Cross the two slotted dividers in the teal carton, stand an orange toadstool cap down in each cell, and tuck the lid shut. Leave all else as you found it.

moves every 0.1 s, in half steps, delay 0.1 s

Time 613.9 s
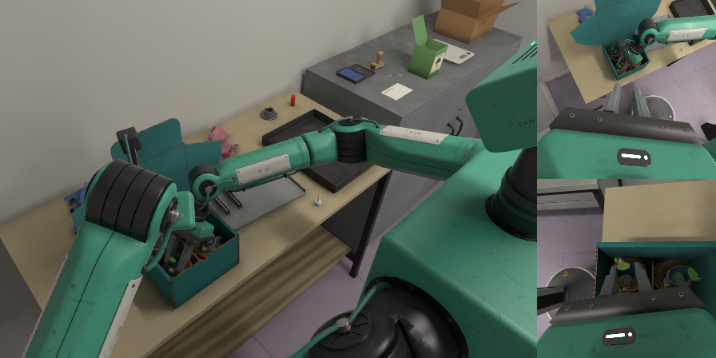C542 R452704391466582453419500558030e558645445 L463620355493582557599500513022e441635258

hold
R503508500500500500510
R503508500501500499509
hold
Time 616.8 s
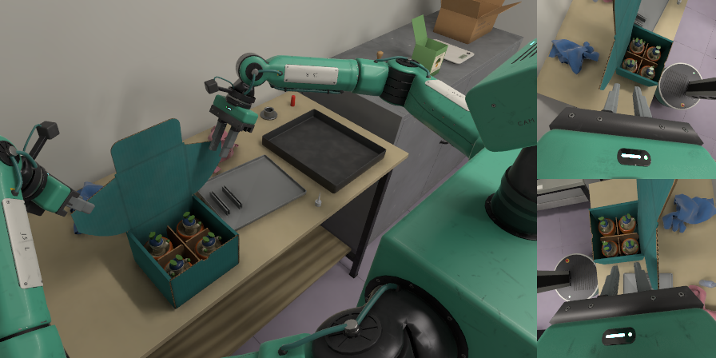C542 R474655449463586464429500570028e588615470 L412648390532586541578501437025e436641298

R490486558 L457520528499520504500
R499494518500502500497
R504496499501500501497
R504496496501500501500
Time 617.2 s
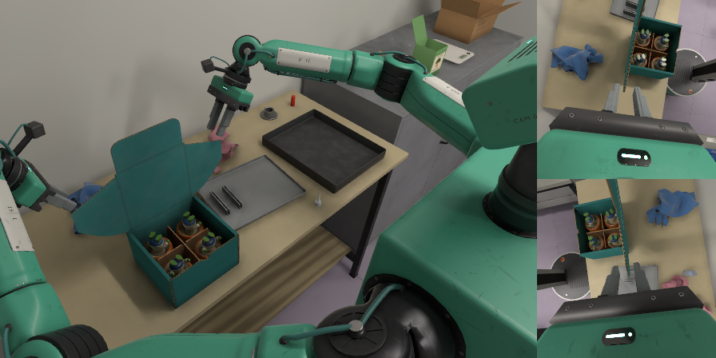C542 R472653460463586465430500572025e586614470 L404652395535587535569501428025e436639305

L503496500
hold
hold
hold
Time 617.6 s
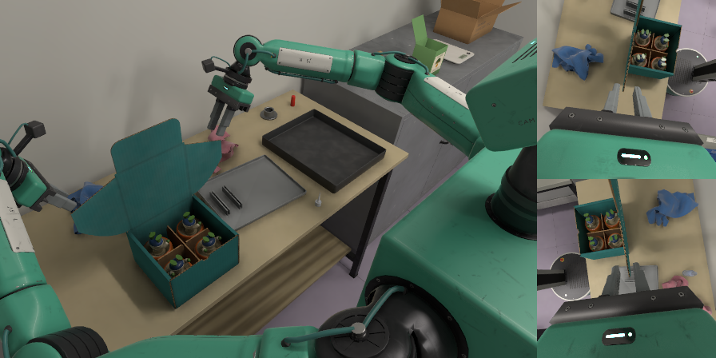C542 R472653459463586465430499572025e586614470 L404652395535587536569502428025e436639305

hold
hold
hold
R499520499500502497500 L510518510499502499500
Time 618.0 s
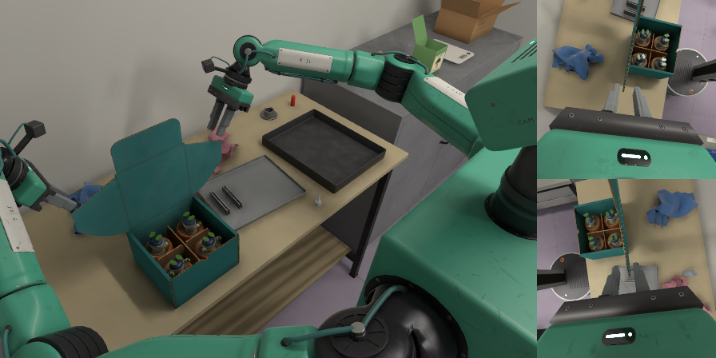C542 R472653459463586465430499572025e586614470 L404652395535587536569502428025e436639305

R496540496 L515538521497504497500
R493544493 L517542523
R492534491 L517534517500502500500
R493530487 L518530513
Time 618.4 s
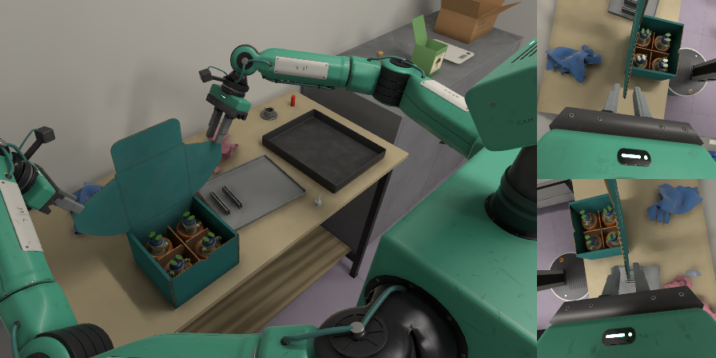C542 R470661458464587466431500572025e583618468 L406659399537587534568500427025e437642307

R493526487 L518528510
R497514492 L511516506
R500504497
hold
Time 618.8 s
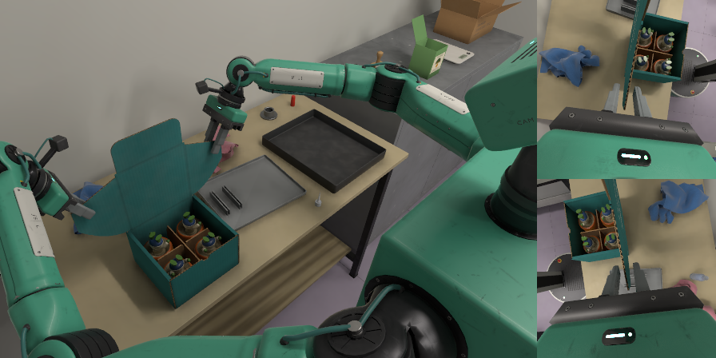C542 R468665456464587466431500572025e582620468 L409664401537587534568500426025e438644307

R504498499500500500475 L504496499500500500475
R504498499
hold
L503498500
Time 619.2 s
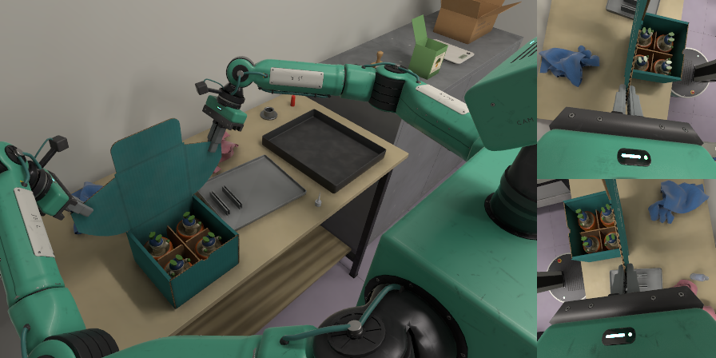C542 R468666456464587466431500572002e582620468 L409664401537587534567500426002e438644307

hold
hold
R507498496500510500500 L507498496500490500500
R511498489500520500500 L513498490500480500500
R516498485500530500500 L518498487500470500500
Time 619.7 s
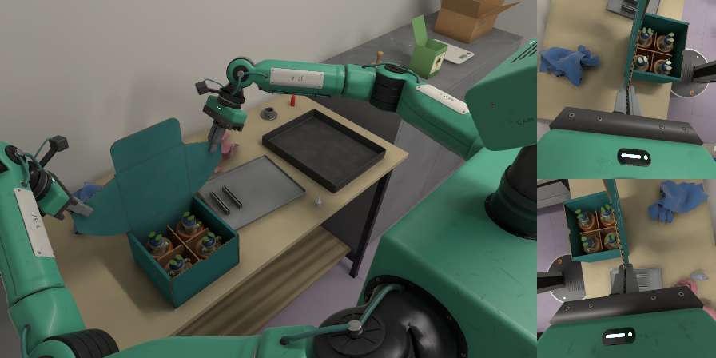C542 R469666456463587467435500576002e584619469 L409664400535587535571500430002e438646304

R517498480500536500500 L521498485500466500500
R516498479500536500500 L523498486500464500500
R514498477499536499500 L524498487500462500500
R511498477499538499500 L524498490499462499500e509520469
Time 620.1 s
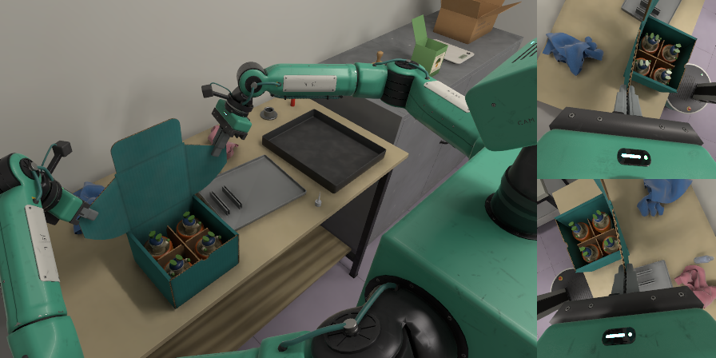C542 R472666451455587479456499590002e591617471 L414664397525586544587500450002e439650293

R510498476499538499500 L525498492499462499500
R509498475499538499500 L525498492499462499500
R509498475500538500500 L527498493497462500500
R506498475500536500500 L527498496497462500500
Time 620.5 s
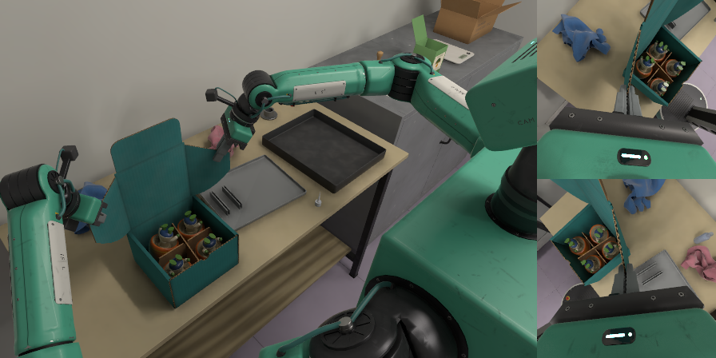C542 R473665446451587492484500599002e592613472 L419664395512586549597500477002e441653286

R504498473499536499500 L527498496499462499500
R502500473499538499500 L527498499499464499500
R500500475500538500500 L528498500497464500500
R499500476500536500500 L528500503497462500500
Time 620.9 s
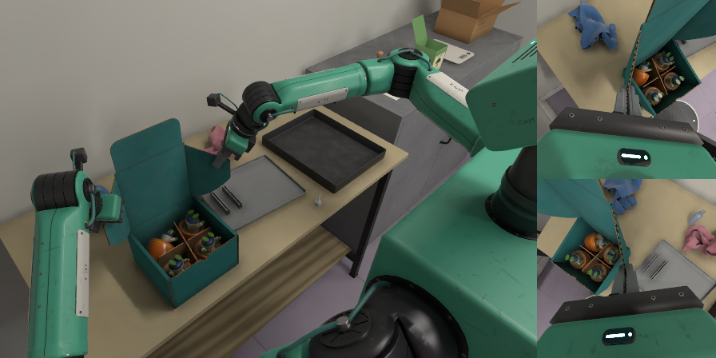C542 R473665441451587507513500599002e587610470 L424664395497586550600500505002e442654283

R497500475499536499500 L527500504499462499500e506516517
R494500475499538499500 L527500507499464499500e507518524
R493500476499536499500 L527500507499464499500
R492500477500534500500 L525500509499464499500
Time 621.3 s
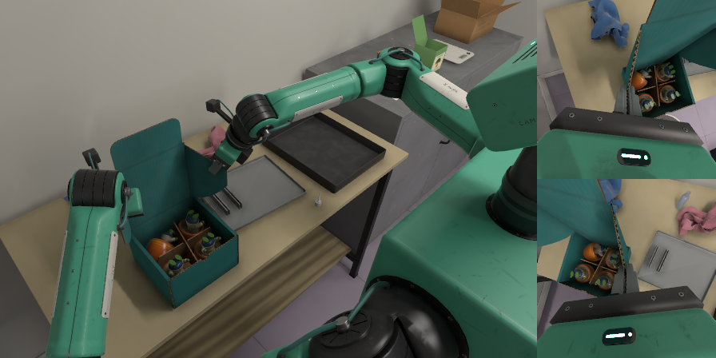C542 R472665436454587521541499591002e579609466 L429664396483586548594500534002e443657286

R493500479500532500500 L523500509499468499500
R496500487497518500500 L514500506499482499500
L506500503499494499500
R503500500499500499500
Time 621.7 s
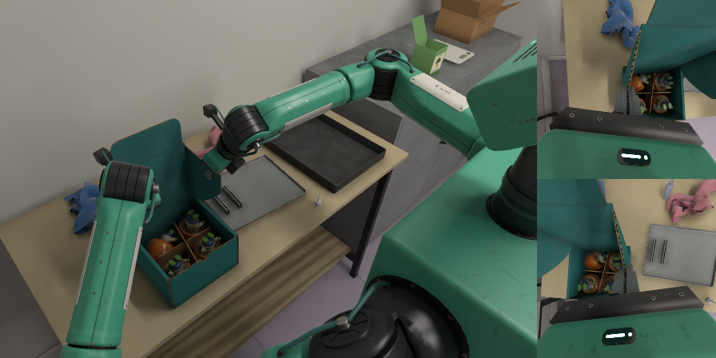C542 R470665433459586529556500583002e574609464 L433664397474586544586500551002e443658290

hold
hold
R499500490499500501508 L510500507500502497508
R494500483494502503500 L518500513501502496500
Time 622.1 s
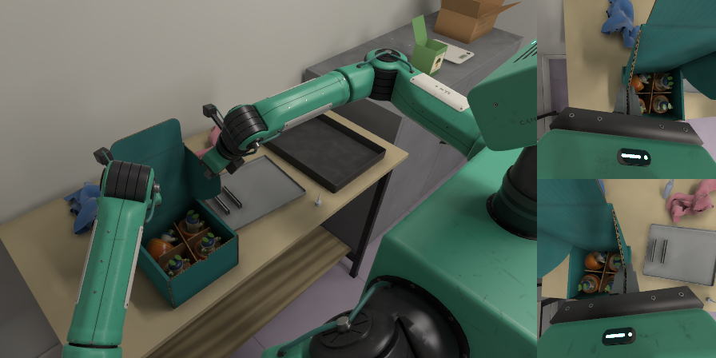C542 R470665433459586529557499582002e573609463 L433664397474586544586500551002e443659291

R490502476491500506500 L525502514504504493500
R494504475490498510508 L530504510510504490508
R504512467490496513508 L534512500511504489508
R514522463490496513508 L537522489513504490508
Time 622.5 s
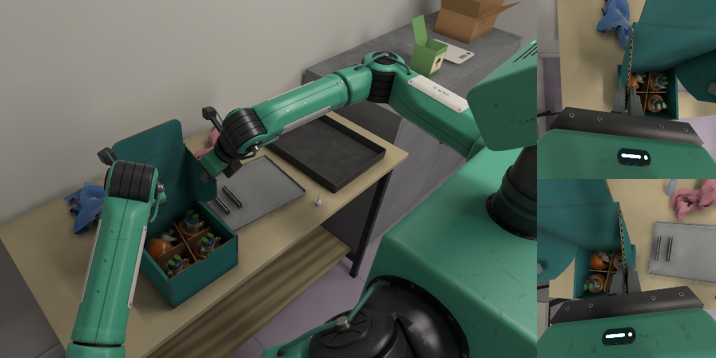C542 R469666428455585526558506581008e573612463 L437665399478585548586494551008e445661289

R523532463491496514508 L537532480513504490508
R526538466491496514500e521536510 L534538475513504490508
R526544469491498511508e520536509 L530544476511504492500
R523548472494498511500e516540504 L528548477510502496500
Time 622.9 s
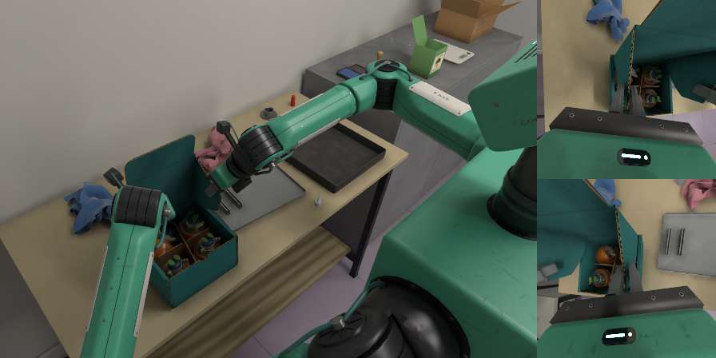C542 R474673422447582522557515581011e577619465 L443671394483582555585484550011e449666277

R521550476500498508500 L524550479508500500500
R521550482503500506500 L521550482507500504500
R517550486503500506500 L518550485506502503500
R516550490501500504500 L514548486503502503500
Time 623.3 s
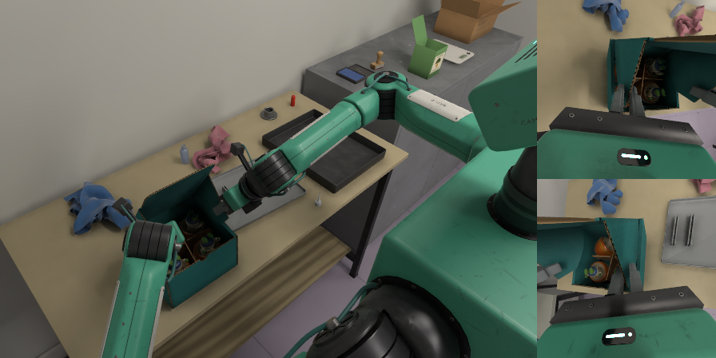C542 R478683417442578523556518581011e579627465 L447682389482578560585482549010e455669267

R513542496503500503500 L509540489503500503500
R511528500e504518499 L504528493
R506502503e503496503 L500502497
R501478507497500500500e503482506 L497476503499502499500
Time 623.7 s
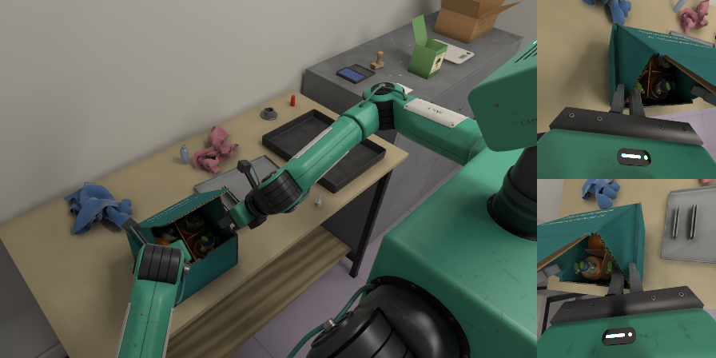C542 R480691415441577525556517581011e579630465 L449689387481576562585482549010e457671263

R497462511496500499500 L493460507497502497500
R497456511496498499513 L491456508497500497514
R499468507 L496468504499500499500
hold
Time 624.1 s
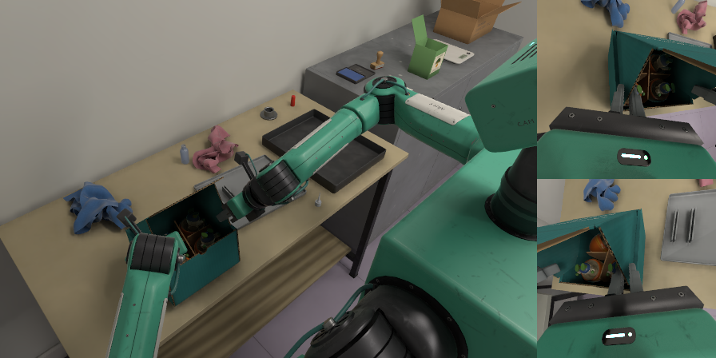C542 R479684418442578523556518581023e580626466 L447683389482578560585482549024e454669267

hold
hold
hold
hold
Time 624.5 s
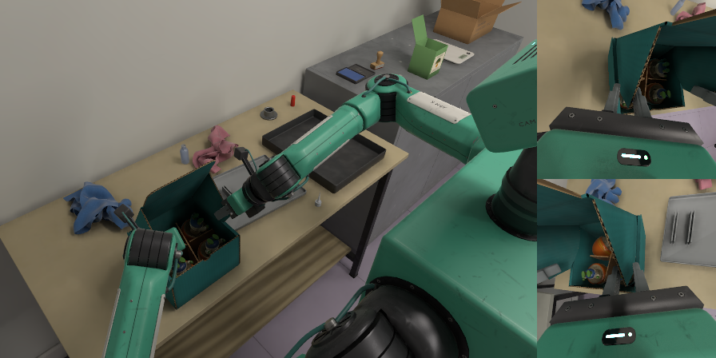C542 R479683417442578522556518581024e580626466 L447682388483578560586482548024e454669267

hold
R503498500
hold
hold
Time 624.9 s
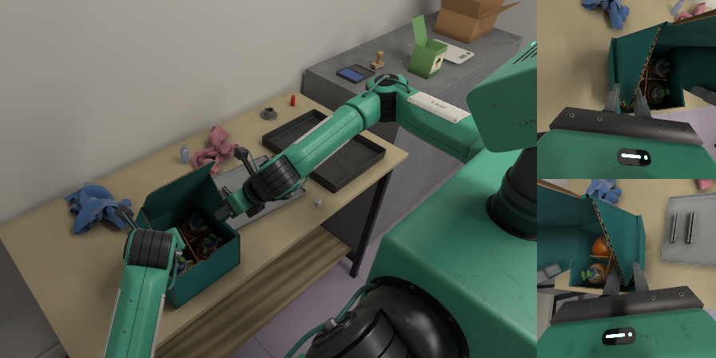C542 R479683417442578522556518581024e580626466 L447682389483578560586482548024e454669267

hold
hold
hold
hold
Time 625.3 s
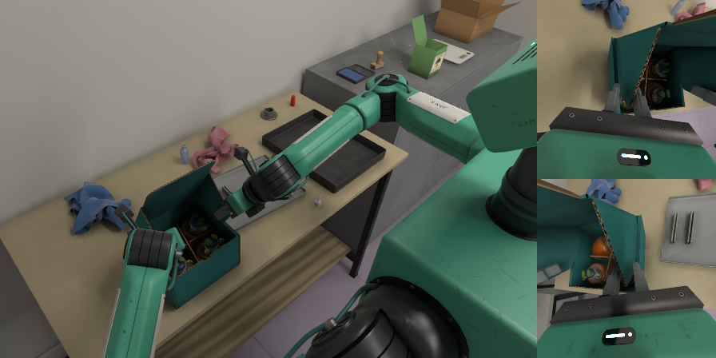C542 R479683417442578522556518581024e580626466 L447682389483578560586482548024e454669267

hold
hold
hold
hold
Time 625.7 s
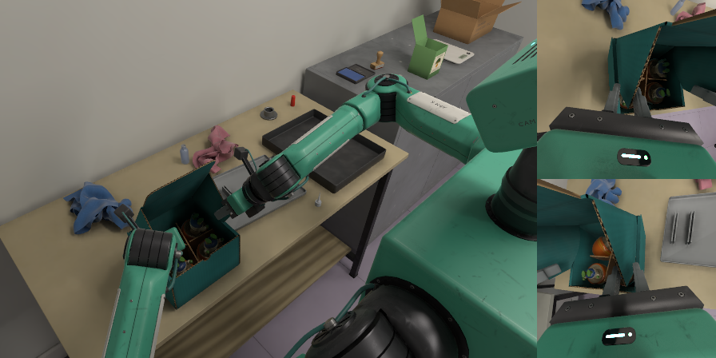C542 R479683417442578522556518581024e580626466 L447682389483578560586482548024e454669267

hold
hold
hold
R503494503507508499500 L503494500499492507500
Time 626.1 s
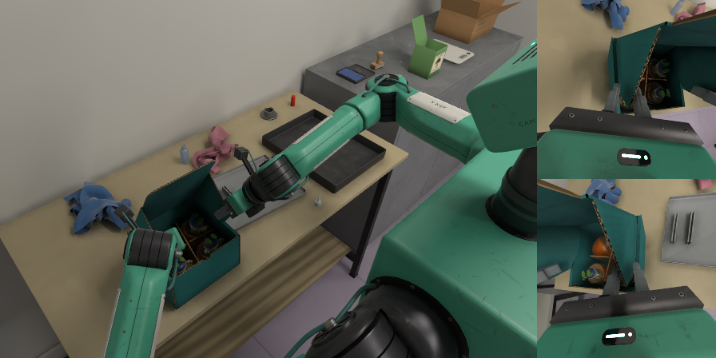C542 R479683417442578522556518581024e580626466 L447682389483578560586482548024e454669267

R503488503516514496500 L501490501497484514500
R503486503517516494500 L501488501496482518500
R504488504517516494500 L501486499496482518500
R506488506517516494500 L504486499496482518500
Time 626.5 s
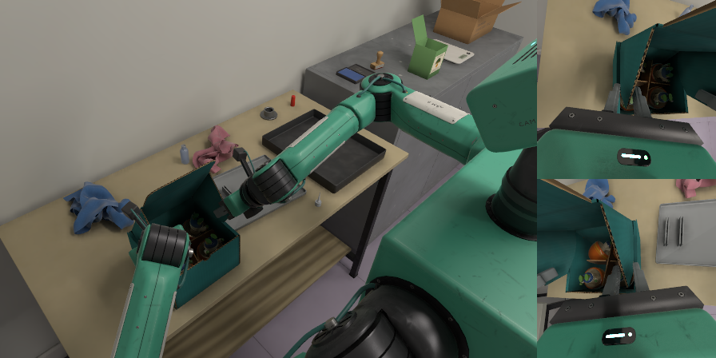C542 R479681418447577536564509576024e573623462 L446680389469577556581491558024e454671272

R506486503517514494500 L503488500496482518500
R503490500511508497500 L504492501
R503496500 L503496500
hold
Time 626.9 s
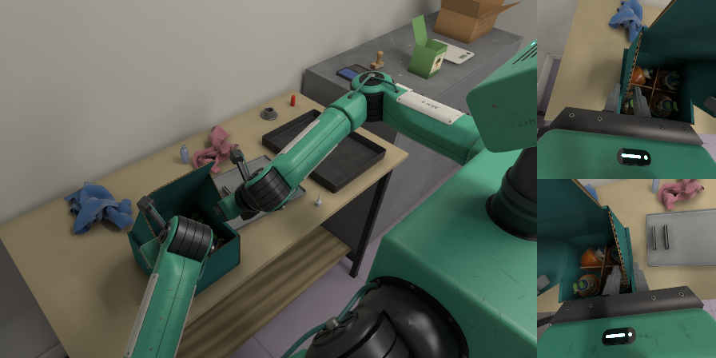C542 R479680419452574547570499572024e568622460 L447679389456574551576500566024e454673276

hold
R501498499500502500500 L503498500499498501500
R500500497500502500497 L503498500499498501497
R500500497
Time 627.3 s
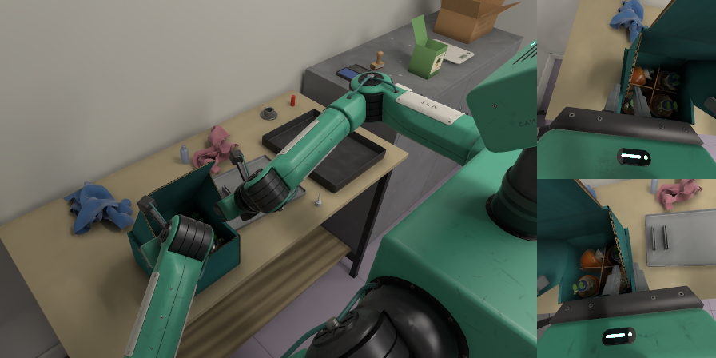C542 R479680419453574548570499571021e568622459 L447678389455574550575501566021e454673277

R501498499499500501497 L503498500500500500497
hold
R503498500500500500497 L503498500500500500497
R503498500
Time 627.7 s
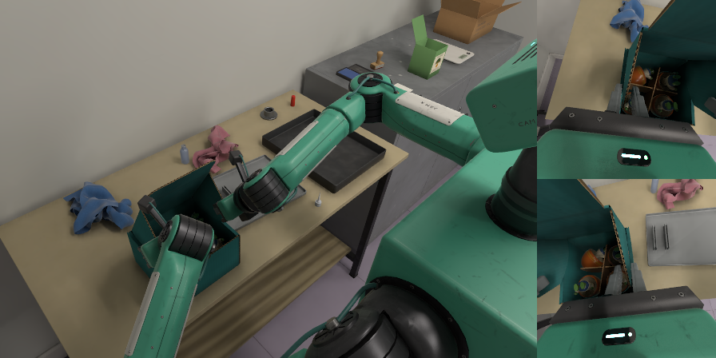C542 R478680418453574547570500571015e568622459 L447679389456574550575501566015e454673277

R503498500500500500497 L501498499500500500497
hold
R504498499500500500497 L504498499499500501497
hold
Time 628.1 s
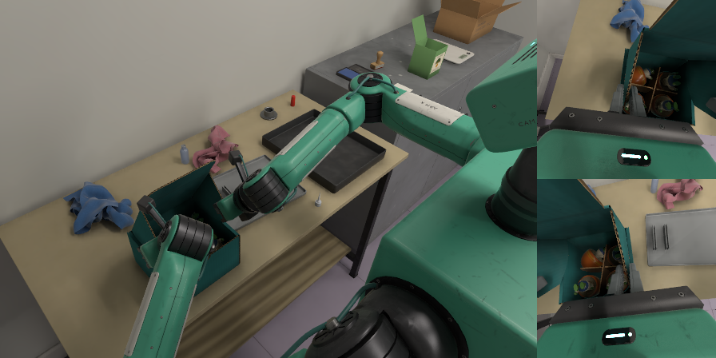C542 R479680418453575547570499571007e568622459 L447679389455575549575501566008e454673277

R503498500500500500497 L503498500501500501497
hold
L503496500500500500500
R500494500 L503494503499500499500
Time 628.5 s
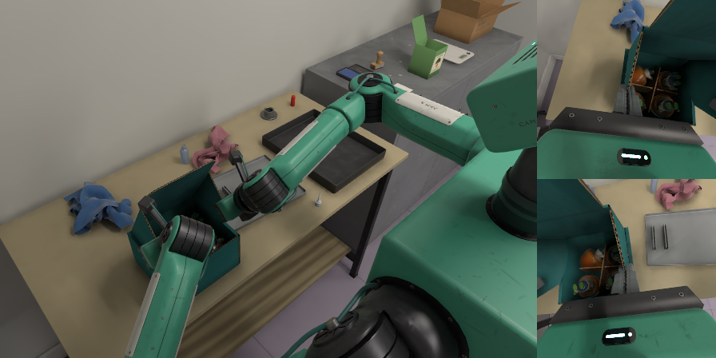C542 R479680419453575548571499571003e567622459 L446679388455574550575501566003e454673277

R499490501497500500500e501492501 L501490504499498499500
R496484504496502499500e497486500 L499484507497498497500
R494480506496502499500 L497480508497498497500
R494480506496500499500 L497480508496498496500
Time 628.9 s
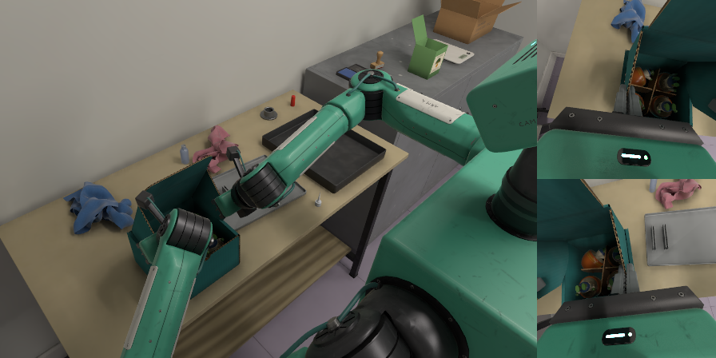C542 R477677419456577546572500570003e567620459 L446676390456576547574501567003e453673281

R493478507497500497500 L497478511496498496500
R493480507497502497500 L497478511497498497500
R493480507496502499500 L496478510497500497500
R493480507494500497500 L496480510496500496496
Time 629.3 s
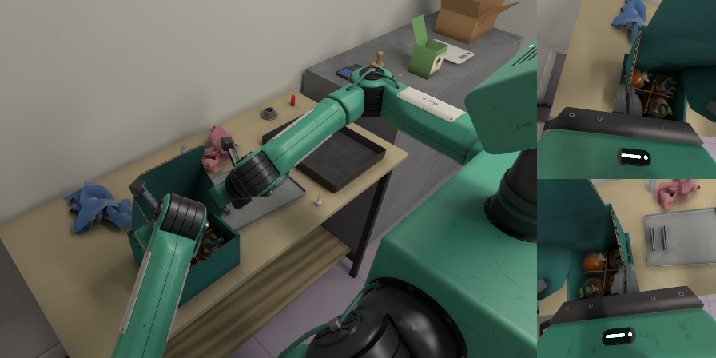C542 R475673421458579544573500568003e567618459 L444672392458579544573500568003e451671287

R493480510496498496500 L494480511496502496500
R493482513497496497500 L493480513496502499500e490480518
R494482511497496497500 L493480510496502499508e487474513
R493482510497498497500 L493480510497502497500e483474511
